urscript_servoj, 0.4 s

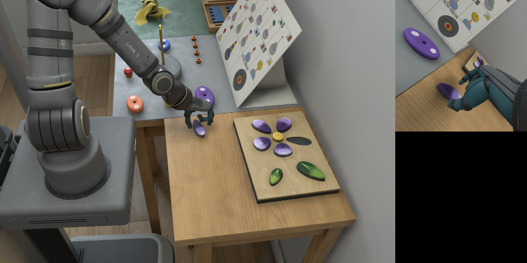R joints -95 28 -52 140 21 -8 22, 351 208 34, 0 0 -100, 99 15 0, 28, tips 12 11 105, 13 66 106, 6 37 62. Torso joints 538. Base. Camera 314 -514 778, 3 68 -73, 100 -4 0
servoj([-1.6519, 0.4894, -0.8997, 2.4501, 0.3617, -0.1342, 0.3851])
rq_move(167)
set_thumb([0.012, 0.011, 0.105])
set_index([0.013, 0.066, 0.106])
set_middle([0.006, 0.037, 0.062])
set_torso([0.538])
set_base([0.000, 0.000, 0.0000])

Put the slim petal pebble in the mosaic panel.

servoj([-1.5678, 0.5455, -0.7898, 2.4297, 0.3605, -0.1839, 0.4230])
rq_move(195)
set_thumb([0.013, 0.018, 0.105])
set_index([0.013, 0.059, 0.106])
